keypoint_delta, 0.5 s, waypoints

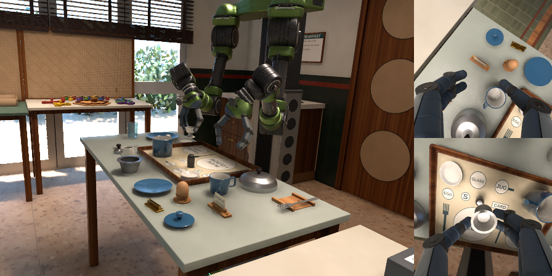R -56 268 1343, -1 100 0, -77 -1 64, 35, tips 0 -26 145, 12 25 147, -12 26 147. L 86 241 998, -21 90 -37, -87 0 50, 56, tips 0 37 145, 12 -36 146, -12 -36 146. Base. Camera 448, 1 23 97, 100 -5 0

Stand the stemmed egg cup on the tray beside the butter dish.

R567551408496500515508501481t500505499i500496499m500495499 L500500500496500502504500498t500500500i500500500m500500500 B500500500
